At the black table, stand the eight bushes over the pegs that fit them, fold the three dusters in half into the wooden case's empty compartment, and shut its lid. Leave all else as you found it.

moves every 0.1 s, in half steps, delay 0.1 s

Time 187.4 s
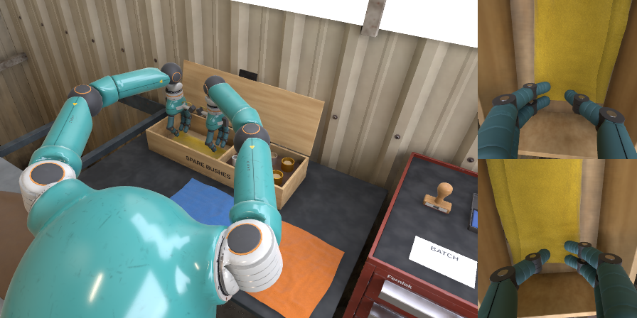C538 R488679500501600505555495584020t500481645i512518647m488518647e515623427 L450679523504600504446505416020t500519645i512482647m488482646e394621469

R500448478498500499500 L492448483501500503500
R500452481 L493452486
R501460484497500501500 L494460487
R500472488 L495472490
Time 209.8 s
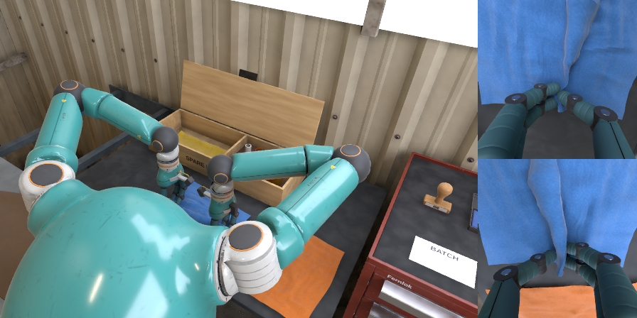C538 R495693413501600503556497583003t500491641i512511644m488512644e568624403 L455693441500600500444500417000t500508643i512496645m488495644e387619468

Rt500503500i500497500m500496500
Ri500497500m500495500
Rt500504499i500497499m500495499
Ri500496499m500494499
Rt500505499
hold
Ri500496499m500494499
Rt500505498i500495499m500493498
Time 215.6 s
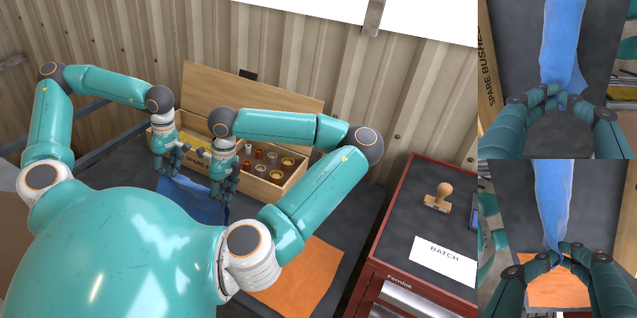C538 R495662414500600500555500583000t500494643i512507645m488507646e568606397 L455663440500600500445500417000t500509643i512497646m488495644e384603463

R487500516 L485500516
R474500529 L474498529
R465500539 L465498539
R456500550e454496542 L456498550
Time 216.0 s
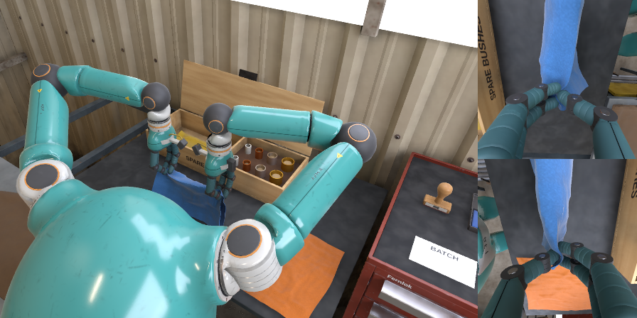C538 R491662420500600500555501583000t500494643i512507645m488507646e563607402 L450662445500600499445500417000t500509643i512497646m488495644e377605461

R451500557e448496543 L450500555
R449500560e446502543 L446498558
R449500560e442504541 L446498561
R449500560e443502537 L449498560
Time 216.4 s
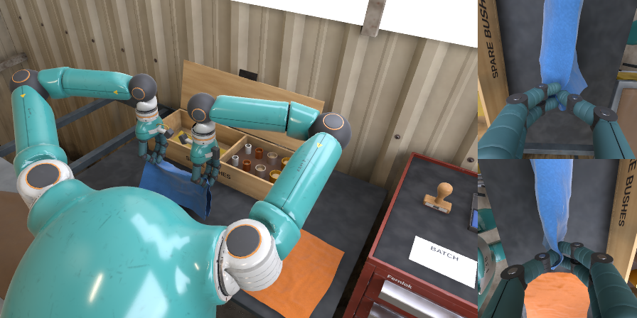C538 R480662433500600499556501583000t500494643i512507645m488507646e551607412 L439662458500600499445500417000t500509643i512497646m488495644e364607457

R452500562e445504533 L452500559
R460500562e448504528 L458500561502500501500
R469500563 L466502564
R478502567 L476502566
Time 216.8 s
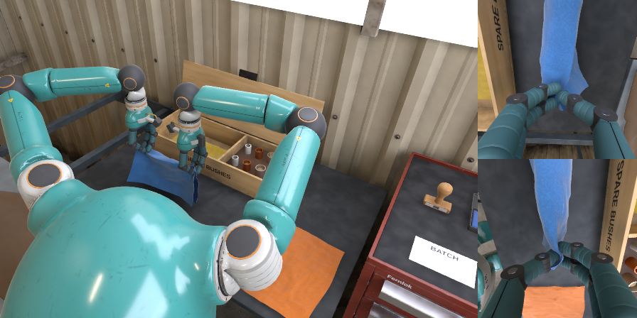C538 R471662446500600499556501583000t500494643i512507645m488507646e540607418 L430662471500600499445500417000t500509643i512497646m488495644e358609454

R486502570 L487502568
R491502568 L492502567
R497502567 L495502566e518500512
R503504562 L500504562
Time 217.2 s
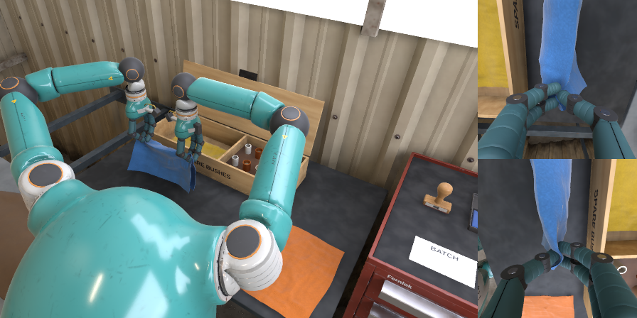C538 R469662461500600499556501583000t500494643i512507645m488507646e532610422 L428662485500600499445499417000t500509643i512497646m488495644e360611456

R508506558 L510506559502500501500
R517510551 L517510551
R522510547 L523510546
R525508545 L527510544
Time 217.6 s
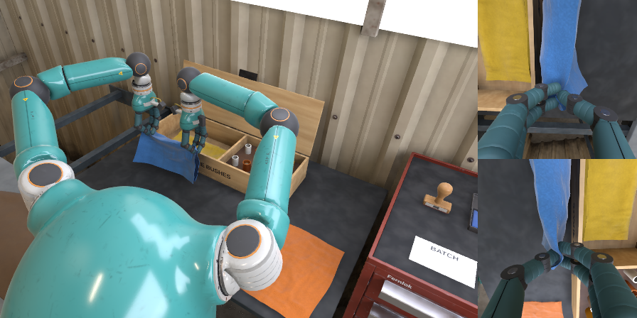C538 R472664472500600499556501583000t500494643i512507645m488507646e528613424 L431664497500600499445499417000t500509643i512497646m488495644e367612460

R527508544 L529510543
R528512542 L528510542
R527514539 L524512540
R522516536e489508502 L523516534
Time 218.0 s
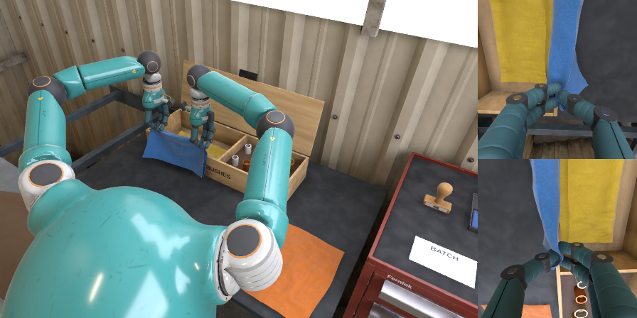C538 R478666481500600499556501583000t500494643i512507645m488507646e526615425 L437666506500600499445499417000t500509643i512497646m488495644e376614464

R520516532503498499500e491506503 L521518530503500499500
R519520526e492510502 L517520525e524502506
R515522524504500498500 L514524523504500498500e517506506
R513522520 L515522521
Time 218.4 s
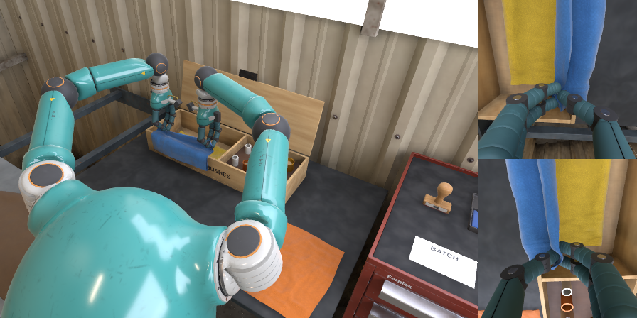C538 R482671487501600500555499584000t500494643i512507645m488507646e524617426 L441671512500600501445501417000t500509643i512497646m488495644e382616466

R511524519504500498500 L513524520504500498500
R511526519504500498500 L512526518504500498500
R512524518504500498500 L511524519504500498500
R511522517504500498500 L509522515504500498500
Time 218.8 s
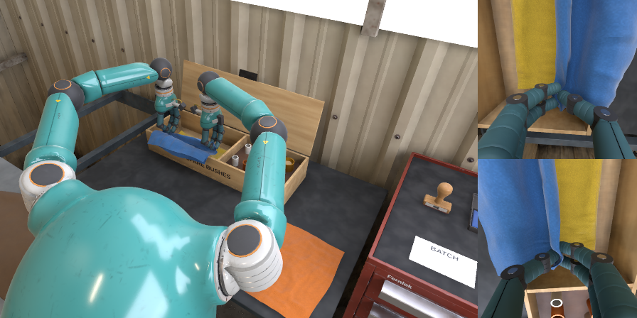C538 R485676492502600503555496583000t500494643i512507645m488507646e523620426 L444676516502600503445504417000t500509643i512497646m488495644e385619467

R508522513504500498500 L508522513504500498500
R507524512505500496500 L507522512505500496500
R507524512505500496500 L507522512505500496500
R505520510504500498500 L506520509504500498500
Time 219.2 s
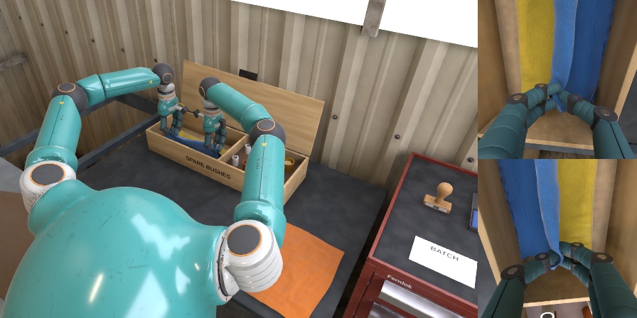C538 R487681494505600506555492583000t500494643i512507645m488507646e522623427 L445681519504600506445508417000t500508643i512497646m488495644e385621468

R506516509504500498500 L506518509504500498500i500508496
R504512505 L504512505
R502508504503500499500 L502506504
L502504501
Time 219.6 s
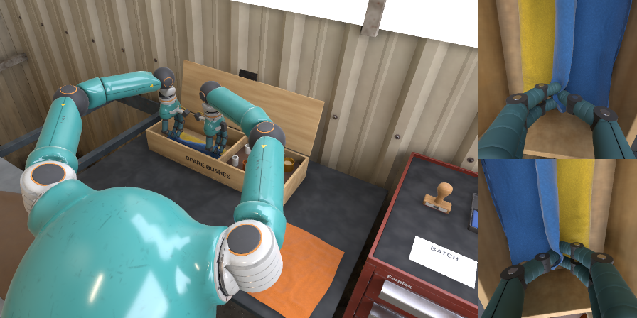C538 R488683496506600508554490583000t500494643i512507645m488507646e522624427 L446683520505600508445509417000t500508643i512497646m488495644e386623468

L502502501
hold
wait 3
R502500501 L502500504
R504500505 L505500508
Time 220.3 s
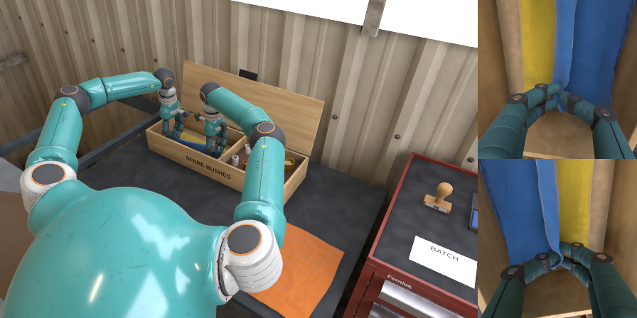C538 R488684496506599509555490583000t500494643i512507645m488507646e522624427 L446684521505600508445510417000t500508643i512497646m488495644e386623468

R505502508 L506502509503500499500
R505502508 L508502510
R506502509 L507502512
R506502509 L508502513
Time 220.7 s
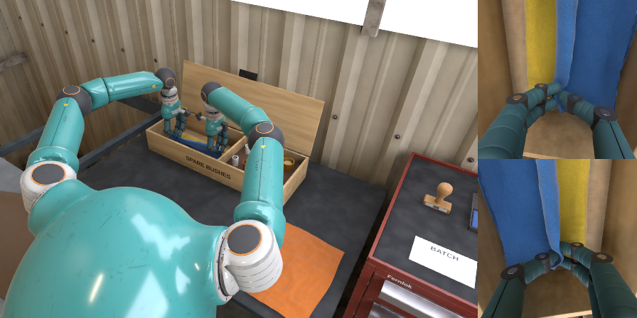C538 R489684497506599508555490583000t500494643i512507645m488507646e521625427 L448684523506599509445511417000t500508643i512497646m488495644e389624469

R505504510 L508502513
R505502510501500498500 L508502513
R508502510 L508502513501500498500
R508502510503500499500 L510502514
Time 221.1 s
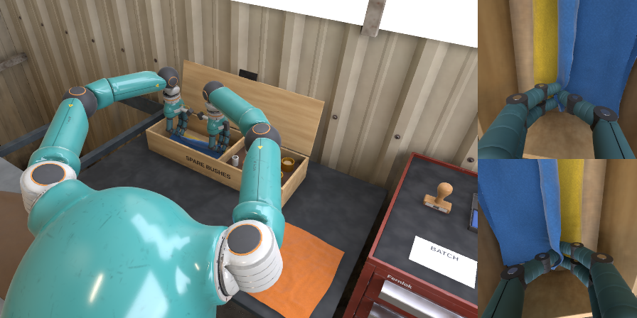C538 R490684500506599509555489583000t500494643i512507645m488507646e519626427 L450684525506599509445511417000t500508643i512497646m488495644e392624469

R505502510 L507504514
R503502509 L508504513
R505502508 L506502509
L505500508
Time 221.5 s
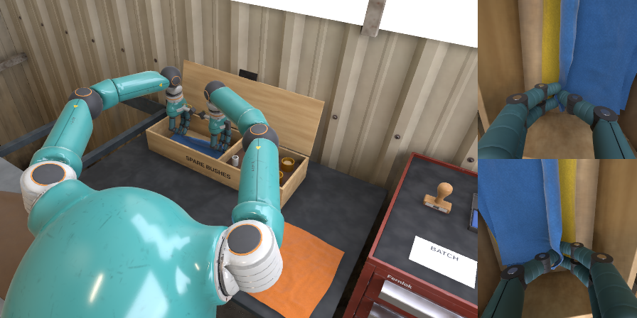C538 R491685502506599510555489583000t500494643i512507645m488507646e518626428 L452685528506599509445511417000t500508643i512497646m488495644e396625470

R502500504 L504500505
hold
hold
hold
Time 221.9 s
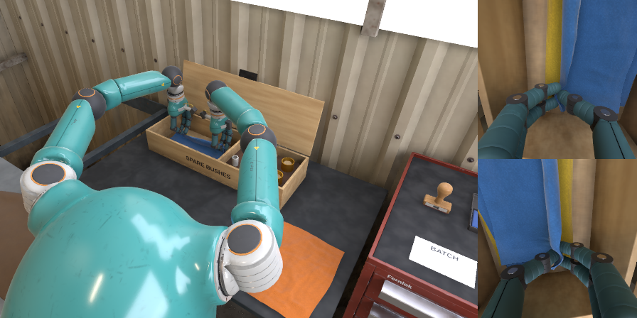C538 R492685502506599510555489583000t500494643i512507645m488507646e517627428 L452685529506599509445511417000t500508643i512497646m488495644e397626470

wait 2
R502500501501500498500t500506497i500495498m500494497 L500500500503500499500t500495498i500506497m500502499
Rt500496500i500503500m500503499 L500500500504500498500t500503500i500496499m500494501
R502498501504500498500t500485502i500512501m500512501 L499498502504500498500t500512502i500484501m500485502
R502498504507500497500t500482502i500516501m500515501 L502498504505500496500t500516502i500481501m500482502
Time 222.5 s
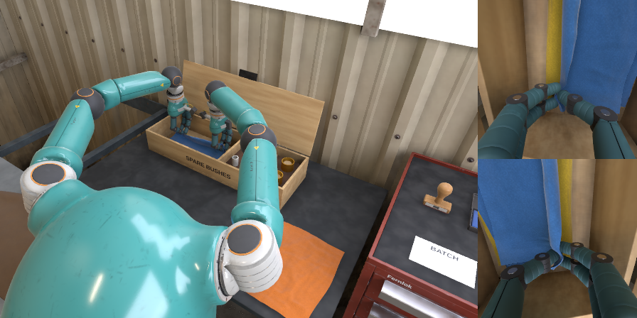C538 R492685502507599510554487583000t500493643i512508645m488508645e518626428 L452685529507599511446513417000t500509643i512496645m488493644e395625470

R504498505508500495500t500484502m500514501 L503498502508500495500i500483502m500486502
R504498505509500494500t500492501 L502498501509500494500t500507501
R503498507509500494500m500503500 L502498504510500492500
R503498507508500495500i500501500 L502498504509500494500
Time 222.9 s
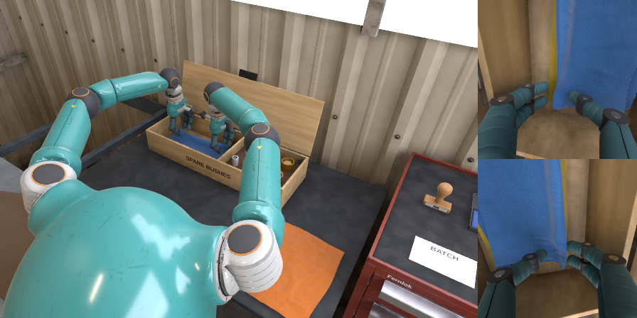C538 R493684504511598516554480582030t500476646i512523646m488523646e520625427 L453684530511598517446520418029t500524645i512478647m488478647e391625469

R504498505508500495500 L502498504509500494500
R504498505509500494500 L502498504509500494500
R504498505508500495500 L501498503508500495500
R502498504507500497500 L502498501508500495500
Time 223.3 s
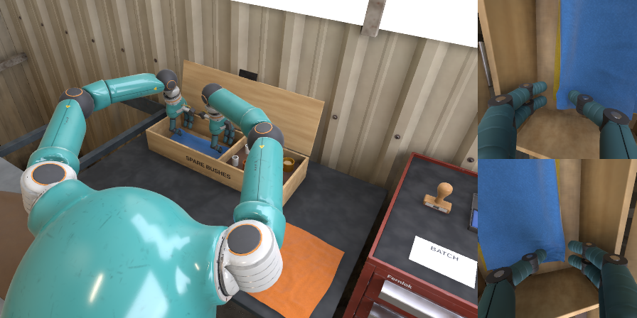C538 R494684505515596522553473581030t500476646i512523646m488523646e522624427 L453684531515596523447528420030t500524645i512477647m488477647e387625469

R502498504505500496500e501490498 L502498501505500496500
L501498503504500498500
hold
hold
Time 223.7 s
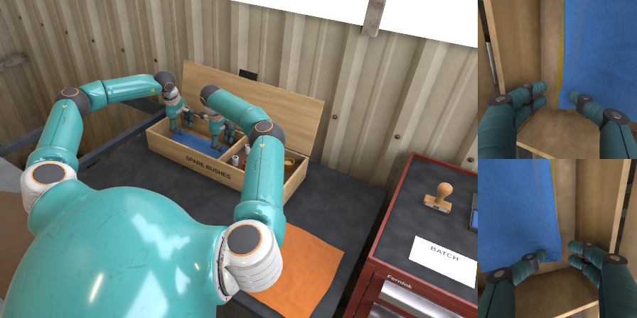C538 R494683506517595525552470580030t500476646i512523646m488523646e522623427 L454684531518595527448532421030t500524645i512477647m488477647e386625468

R502500501
hold
hold
hold
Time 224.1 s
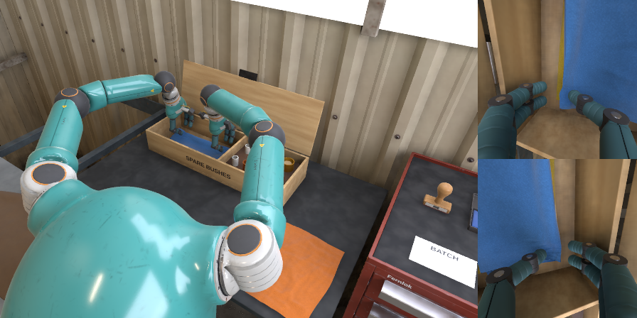C538 R494684506517595525552470580030t500476646i512523646m488523646e522623427 L454684531518595527448532421030t500524645i512477647m488477647e386625468

R498496499 L500496500
R498492499 L499492497
R499484497499500502500 L499484497497500501500
R499480497 L498480496496500502500
R499474494496500502500 L497474493496500502500
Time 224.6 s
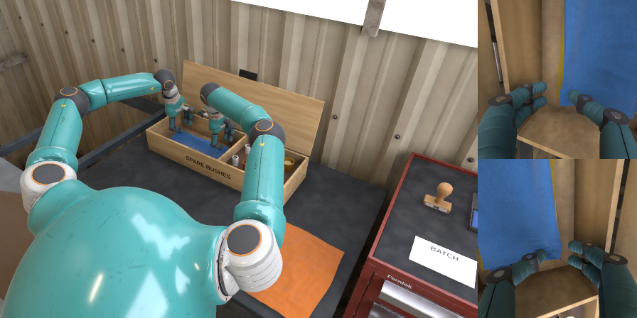C538 R494681505516596525552471580030t500476646i512523646m488523646e522622427 L453681531517595526448531420030t500524645i512477647m488477647e386624468

R497470491493500503500 L495468490495500504500
R493466486492500505500 L491464485491500506500
R491462480491500506500 L490462479488500507500
R491460473487500508500 L487462472487500508500
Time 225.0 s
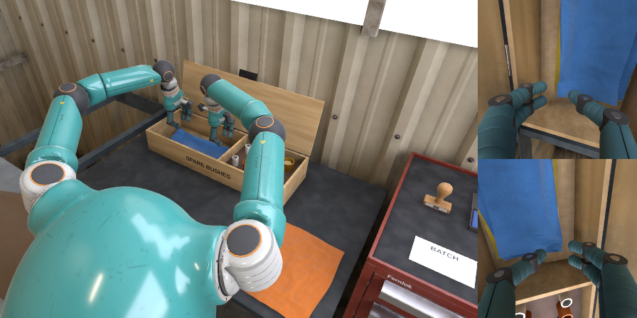C538 R493673502513597519553477581030t500476646i512523646m488523646e522619426 L451673527513597520447524419030t500524645i512477647m488477647e387620468

R488462471487500508500 L486460470487500508500
R488464471488500507500 L487464472487500508500
R490468475488500507500 L488468475487500508500
R495478482492500505500 L492478483491500506500e507482497
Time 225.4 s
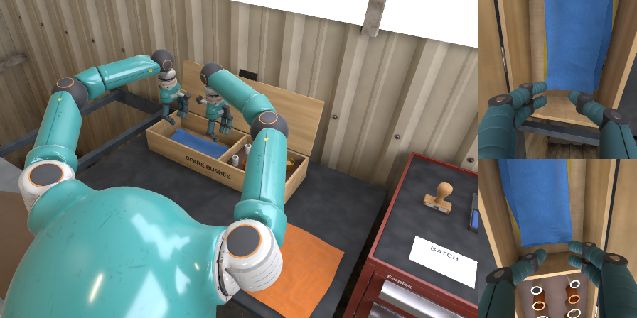C538 R490666496507599511554487583030t500476646i512523646m488523646e523615425 L448666521507599511446513417030t500524645i512477647m488477647e387616467

R495488490495500504500 L496486488493500503500
R497494493
hold
R500500500
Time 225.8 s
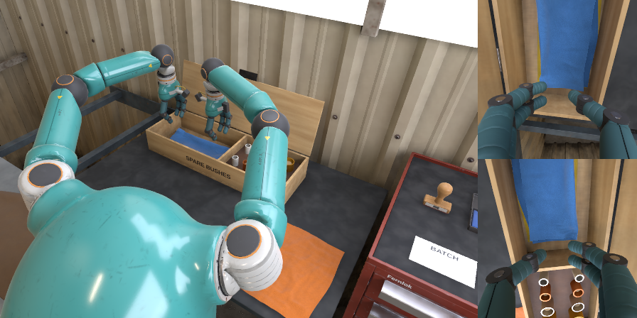C538 R490664494505599509555490583030t500476646i512523646m488523646e523614425 L448664520506599508445510417030t500524645i512477647m488477647e388614467

hold
B500500499
B497500489
B492501472
B487501455
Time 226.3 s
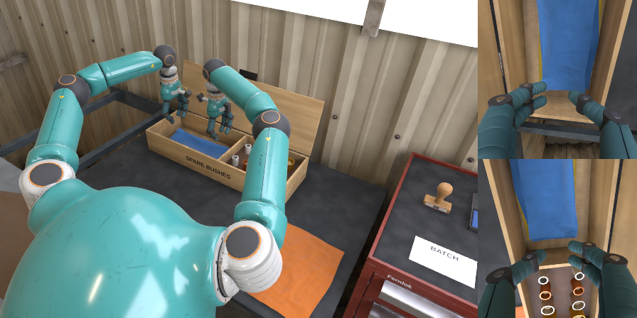C538 R494664492506599508558490581030t500476646i512523646m488523646e525614421 L453664519506599508442510419030t500524645i512477647m488477647e392614468

L499496497 B484501445
B484501445
B487501455
R499502502498500499500 L499502502 B492501471
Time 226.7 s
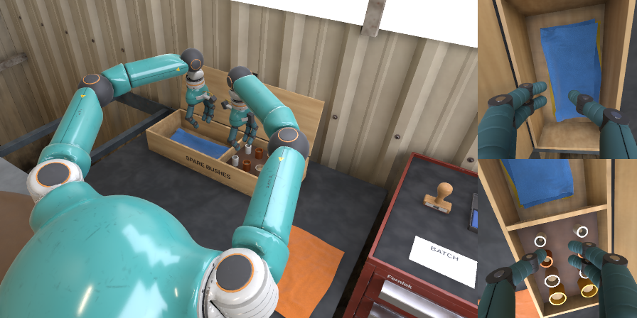C538 R513664476507599508569490571030t500476646i512523646m488523646e533614402 L477664509507599507430510429030t500524645i512477647m488477647e408614469

hold
hold
hold
hold
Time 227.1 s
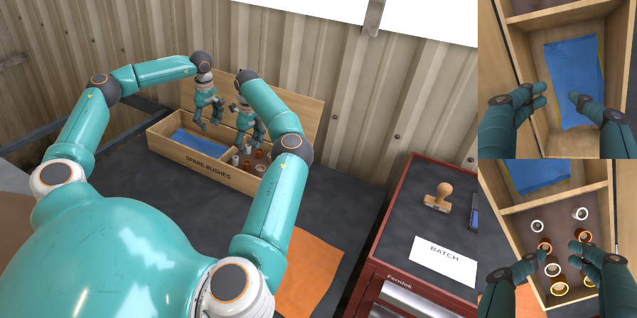C538 R515664475507600507571490570030t500476646i512523646m488523646e533614400 L480664508507599507429510430030t500524645i512477647m488477647e410614469

hold
hold
hold
R505500489t500493500i500507500m500507500 L505500489t500507500i500493500m500493500
R511500476500498500500t500488500i500512500m500512500 L510500473500498500500t500512500i500488500m500488500
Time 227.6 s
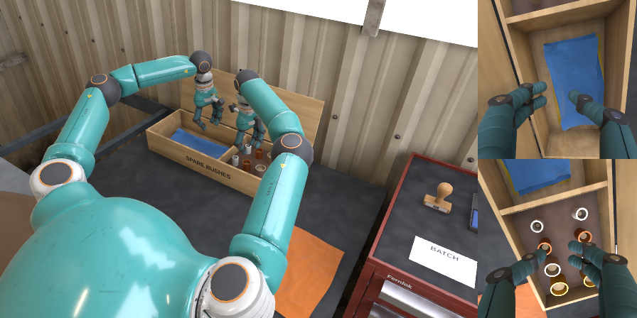C538 R515664475507599507571490570031t500476646i512523646m488523646e535614400 L480664508507599507429510430030t500524645i512477647m488477647e410614469

R519500455499496502500 L516498453
R526500438 L521500435499496502500
R534500422499496502500 L528500416497494501500
R539500411498494503500 L533500405497494501500
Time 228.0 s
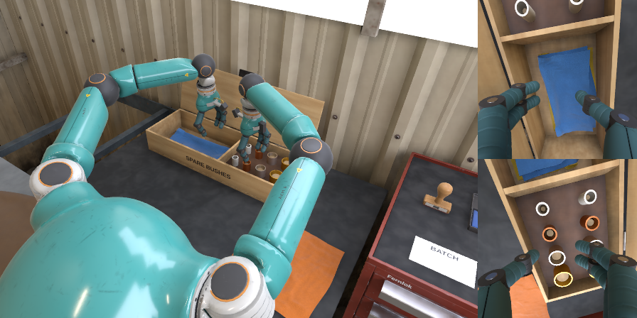C538 R520664464507600507569490571053t500464646i512534646m488534646e550613391 L483664497507600507431509428053t500536645i512466647m488466647e409613469

R541500405496494502500e581494431 L534500400496494502500
R539498406496494502500e571490427 L535500399498494503500
R539500406496494502500e563490424 L533500398497494501500
R539502406496494502500 L532500399497494501500e533488493
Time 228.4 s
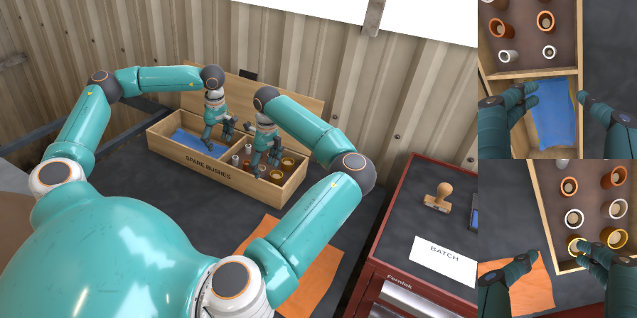C538 R528664444505600506566492575054t500464646i512535646m488535646e566612375 L490664475505600506434508425054t500536645i512465647m488465647e414611468

R539498406497494501500 L534498400496494502500
R539496406499494502500 L537496400497494501500
R539504406496494502500 L532504399496494502500
R541500407496494502500 L534500400
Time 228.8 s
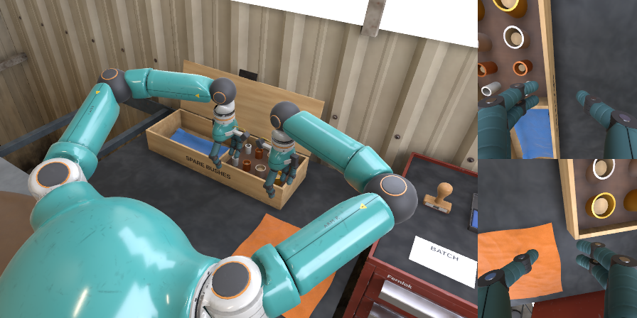C538 R537664423504600505563494578054t500464646i512535646m488535646e577611356 L497664453504600505438506422054t500536645i512465647m488465647e424608466

R540500409496494502500 L533502402497496501500e559486479
R538504412496494502500 L533504405497494501500
R533508419 L531508413497494501500
R531514427497498501500 L527514422497496501500
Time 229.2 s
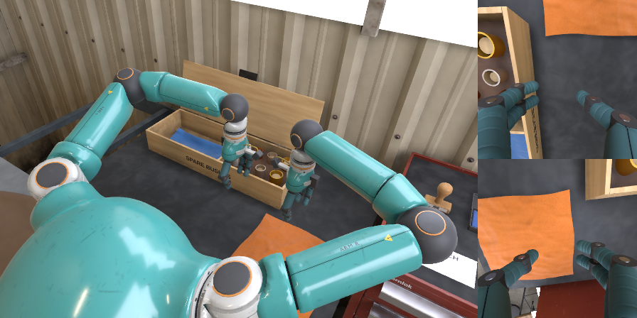C538 R545665404502600504559496580054t500464646i512535646m488535646e582612336 L504665432502600503440504420054t500536645i512465647m488465647e437606461

R528520435497496501500 L525518428497498501500
R527522441 L525522435497498501500
R525524443499498502500 L525524440499498502500
R524526444 L522526440499498502500e546506473
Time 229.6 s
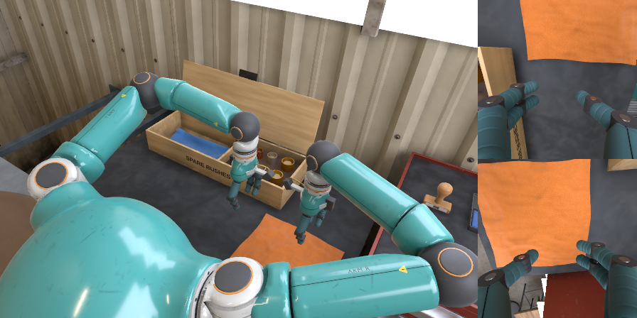C538 R551669390502600503558497582054t500464646i512535646m488535646e583613319 L510669417501600502442503418054t500536645i512465647m488465647e448608456

R523526446 L522526440497498501500e546504470
R523526450497498501500 L522528445497498501500
R519530460 L518530454
R514536468 L513534465
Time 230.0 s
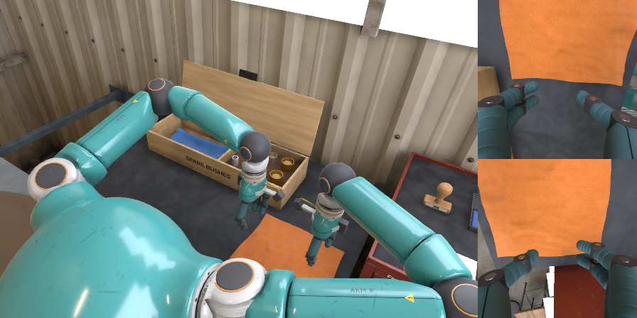C538 R556675378501600502557498582054t500464646i512535646m488535646e580613306 L514675405500600501443501418054t500536645i512465647m488465647e457610450

R507532478 L507532478
R504528486 L504530486
R503522492 L502524494
R502516497 L501516496
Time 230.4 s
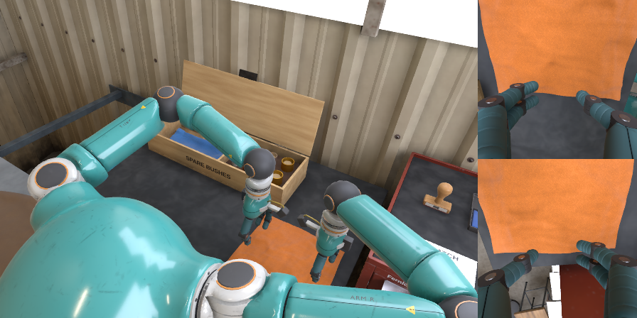C538 R557681374501600501557498582054t500464646i512535646m488535646e579613303 L516681401500600501443501418054t500536645i512465647m488465647e460613448

hold
hold
hold
R499502502 L499504502
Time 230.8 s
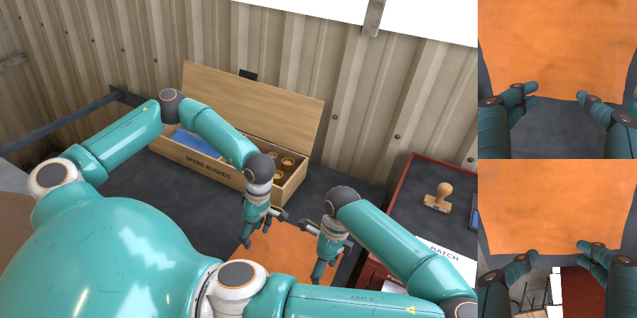C538 R557683374501600501557498582054t500464646i512535646m488535646e579613303 L516683400500600501443501418054t500536645i512465647m488465647e460613448

R499508502 L499508502
R498514499 L502512501
R498518499 L502518501
R499522497 L499524502
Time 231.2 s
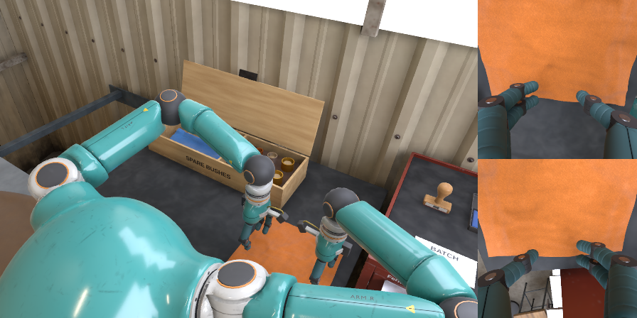C538 R557685374501600501557498582054t500464646i512535646m488535646e580614303 L516685400501600501443501418054t500536645i512465647m488465647e460615448

R498526499 L499526502
R500524500 L499524502
R500520500 L499520502
R500514500 L500514500
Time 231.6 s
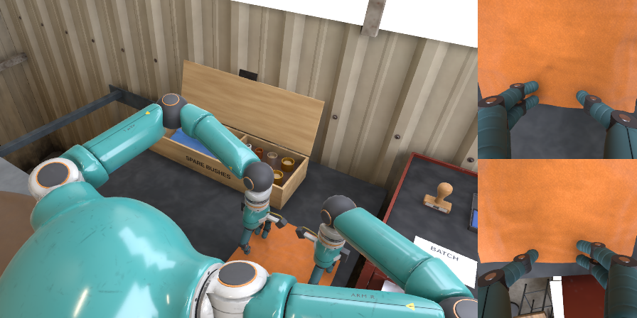C538 R557690374501600501557498582054t500464646i512535646m488535646e580615304 L516690401500600501443501418054t500536645i512465647m488465647e461618449

R500510500 L502510501
hold
hold
R500500500
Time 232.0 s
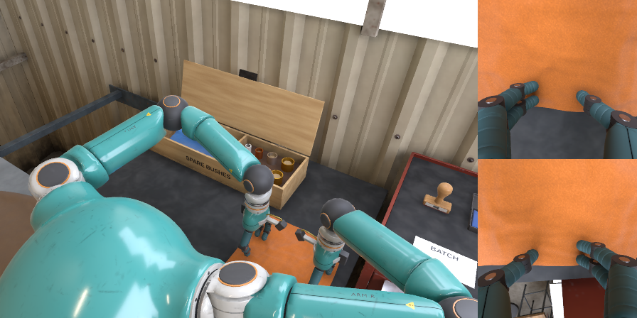C538 R557692374501600501557498582054t500464646i512535646m488535646e580615304 L516692401501600501443501418054t500536645i512465647m488465647e461619449

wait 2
R500502500 L500502500
R500504500 L500504500
R500506500 L498508499
R500506500 L500508500
R500506500 L500508500
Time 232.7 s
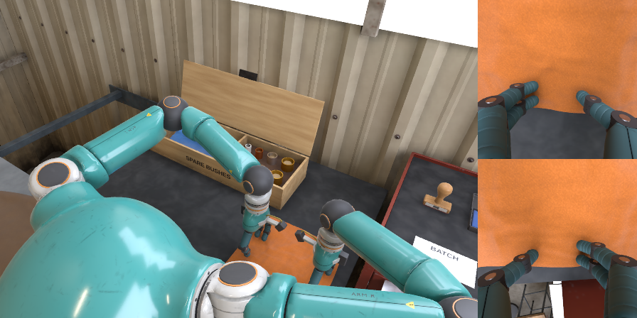C538 R557693374501600501557498582054t500464646i512535646m488535646e581616305 L516692401501600501443501418054t500536645i512465647m488465647e461619449

R500508500 L500510500
L500508500
hold
hold
Lt500501501
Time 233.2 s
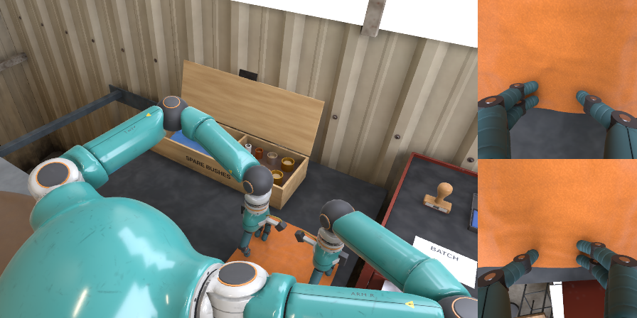C538 R557693373501600501557499582054t500464645i512535646m488535646e581616305 L516692401501600501443501418054t500536645i512465647m488465646e461619449

L500506500m500499500
R500506500
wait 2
L500508500499500502500
Rm500500501
R500506500500500500500 L500506500499500502500
hold
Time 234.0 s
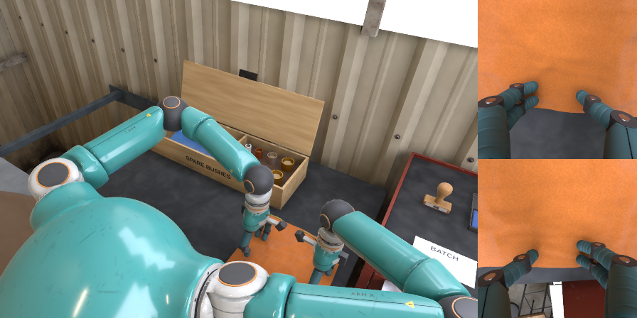C538 R557693373501600501557499582054t500464645i512535646m488535647e581616305 L516692401500600500443500418054t500536646i512465647m488465646e461620449

hold
R500506500 L500508500m500499501
hold
Rm500501500
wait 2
Rt500505500i500495500m500495500 Lt500495500i500505500m500505500
hold
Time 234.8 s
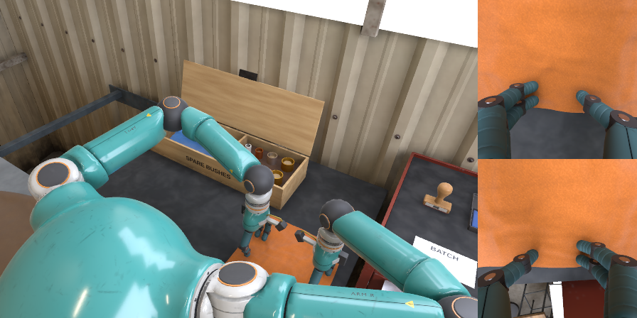C538 R557693374501600501557499582054t500464645i512535646m488535647e581616305 L516692401500600500443500418053t500536646i512465647m488465647e461620449

hold
Rt500501500i500495500m500495500 L498506499t500494500i500505500m500505500
Ri500495500 Li500505500
Ri500495500m500499500 Lt500494500i500505500
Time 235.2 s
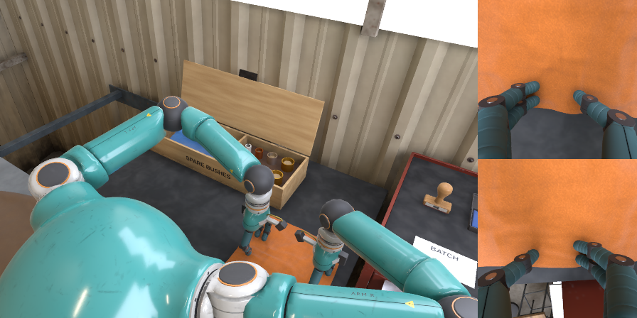C538 R557693374501600501557499582050t500464646i512529647m488534647e581616305 L516692401500600500443500418046t500530646i512468647m488467647e461619449

Rt500501500i500495500 L497508498t500494500i500505500m500505500
Ri500495500 Lt500494500i500505500
Ri500495500 L498508499t500493500i500506500m500501500
Ri500495500 Lt500493499i500506500m500501500
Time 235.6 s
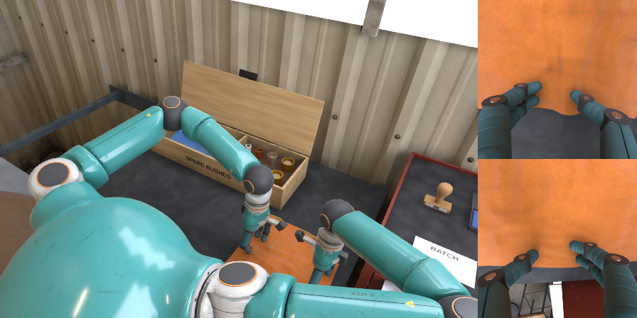C538 R557693374501600501557499582047t500464646i512524647m488534647e581616305 L516692401500600500443500418040t500526646i512471647m488466647e461619449

Ri500495500 Lt500493499i500506500
Ri500495500 L498508499t500493499
Ri500495500 Lt500494500i500503500
Ri500494500 Lt500495500i500501500
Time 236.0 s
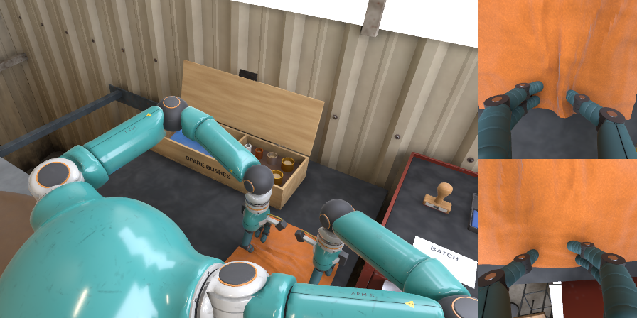C538 R557693374501600501557499582046t500464646i512521647m488534647e581616305 L516692401500600500443500418032t500518646i512472647m488467647e461619449

Rt500501500i500497500 Lt500495500
Rt500506499i500495498m500496499 Lt500494500
Rt500511498i500492497m500492499 Lt500494500
Rt500515497i500489496m500489498 Lt500494500
